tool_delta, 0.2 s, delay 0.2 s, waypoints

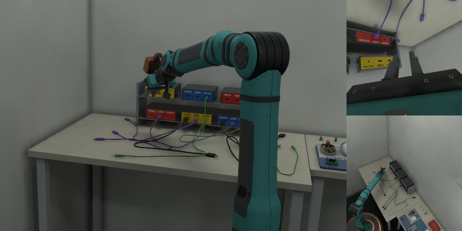R -80 376 1793, -42 65 64, -83 0 -55, 25. Camera 565, 1 25 97, 100 -4 0

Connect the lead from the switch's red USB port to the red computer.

R502561562483499486500
